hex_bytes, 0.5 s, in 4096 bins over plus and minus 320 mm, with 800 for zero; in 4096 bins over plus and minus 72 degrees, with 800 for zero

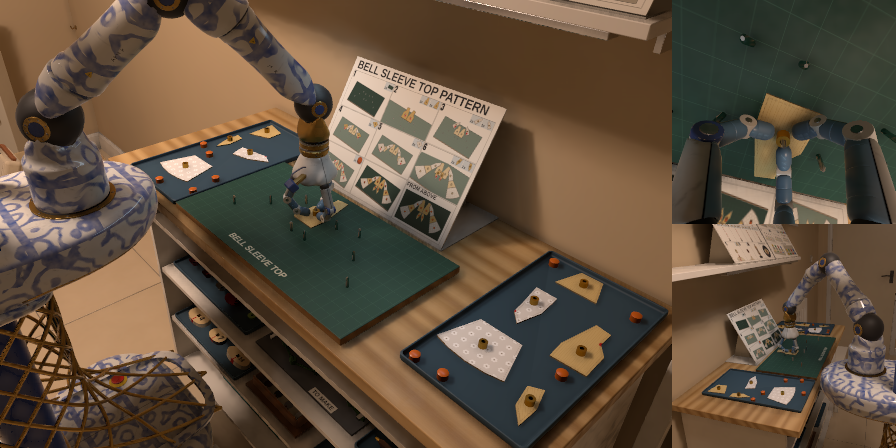R -41 674 1056, 0 100 -1, -52 1 85, 22, tips 0 -20 132, 16 9 132, -16 9 132. Base. Camera 693, 0 55 83, 100 0 0

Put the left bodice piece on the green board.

8007FF7B1800800800CFC800800800802807806804800805800800800
